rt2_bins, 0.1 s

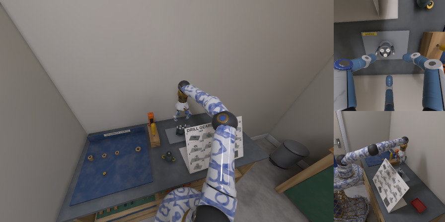R 634 -48 205, -1 0 -100, 41 91 0, 66, tips 0 -41 143, 36 21 143, -35 20 143. Base. Camera 26 139 753, 78 -11 -61, -13 -99 0

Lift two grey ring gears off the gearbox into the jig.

0 130 125 113 127 128 129 137 128 128 128 128 128 128 128 128 128 128 128 128
